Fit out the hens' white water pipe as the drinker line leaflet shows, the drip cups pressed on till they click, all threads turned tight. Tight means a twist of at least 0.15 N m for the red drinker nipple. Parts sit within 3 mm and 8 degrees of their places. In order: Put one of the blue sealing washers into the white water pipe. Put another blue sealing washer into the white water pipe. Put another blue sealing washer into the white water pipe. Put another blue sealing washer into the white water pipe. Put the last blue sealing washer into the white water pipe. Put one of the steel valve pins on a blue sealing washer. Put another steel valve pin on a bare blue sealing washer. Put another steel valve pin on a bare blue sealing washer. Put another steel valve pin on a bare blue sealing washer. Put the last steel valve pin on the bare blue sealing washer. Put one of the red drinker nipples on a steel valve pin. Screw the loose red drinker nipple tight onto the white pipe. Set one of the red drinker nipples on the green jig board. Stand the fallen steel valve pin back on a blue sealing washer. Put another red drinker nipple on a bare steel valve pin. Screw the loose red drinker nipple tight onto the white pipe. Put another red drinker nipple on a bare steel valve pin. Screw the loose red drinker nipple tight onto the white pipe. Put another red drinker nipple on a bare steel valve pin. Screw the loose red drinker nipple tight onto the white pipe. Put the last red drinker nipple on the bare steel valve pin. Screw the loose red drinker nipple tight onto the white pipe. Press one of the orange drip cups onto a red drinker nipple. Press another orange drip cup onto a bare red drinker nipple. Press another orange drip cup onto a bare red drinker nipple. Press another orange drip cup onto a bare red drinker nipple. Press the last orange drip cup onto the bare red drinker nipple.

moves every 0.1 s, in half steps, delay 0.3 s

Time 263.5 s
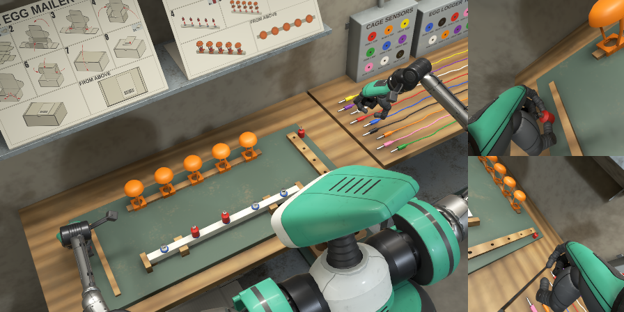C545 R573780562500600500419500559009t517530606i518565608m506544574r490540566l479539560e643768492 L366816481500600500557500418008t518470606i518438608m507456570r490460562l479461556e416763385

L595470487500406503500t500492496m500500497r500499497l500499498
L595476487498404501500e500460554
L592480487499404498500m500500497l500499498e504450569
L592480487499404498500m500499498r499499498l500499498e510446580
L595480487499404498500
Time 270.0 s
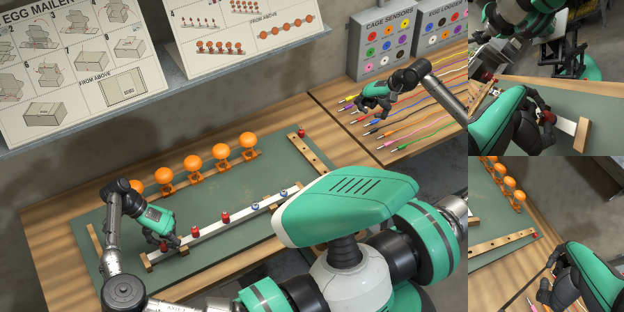C545 R573780563500600500419500559009t517530606i518565608m506544574r490540566l479539560e643769493 L424809474500600500406500534008t518470607i519438608m507455563r490457555l478458551e417759403

L499502498500534500500e505494514
L500502500500510500500
hold
hold
Lt500494497i500508496
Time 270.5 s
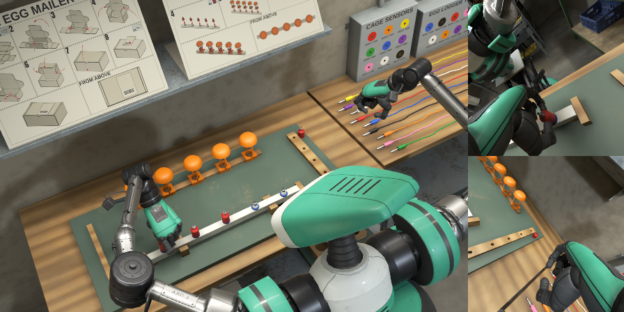C545 R573780562500600500419500559009t517530606i518565608m506544574r490540566l479539560e643768492 L424809474500600500442500581008t518470607i519438608m507455563r490457555l478458551e420756415

Lt500499500i500501500
Lt500501500i500499500
Lt500502500i501498500
Lt499503500i500498500
Lt500503500i500498500
Lt499504500i499495500m500501504r500501502l500501501
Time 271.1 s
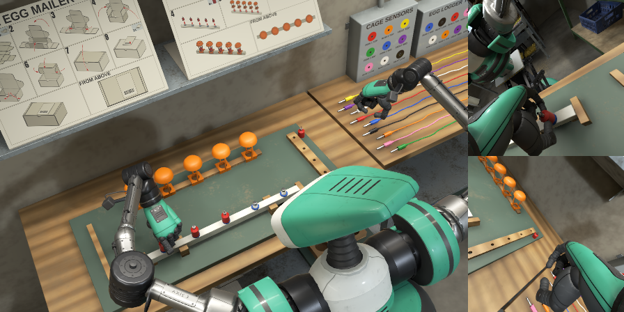C545 R573780562500600500419500559009t517530606i518565608m506544574r490540566l479539560e643768493 L424809474500600500442500581009t518470607i519437608m507455563r490457555l478458551e420755415

Li499496500m500500506r500502506l501502505
Lt499501500i498498500m500500506r500502504l500501504
Lm500500506r500503505l500501503
L500496500500488500500m500501505r500502504l500500502
L498492501500462500500
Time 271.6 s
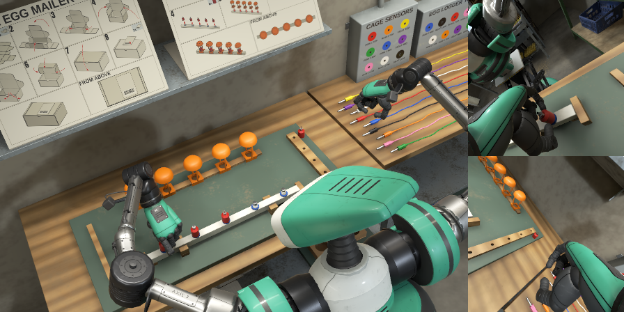C545 R573780562500600500419500559009t517530606i518565608m506544574r490540566l479539560e643768493 L424809474500600500442500581016t517475607i518432608m507456566r490458558l478459552e420755415

L497490500500430500500m500500502r500500502e489504466
L497494500500402500500r500500502l500500502e486504444
L496498501501386502500
L494500499503382500500r500499501
Re500502500 L495502496502380499500r500499501l501501502e489520394
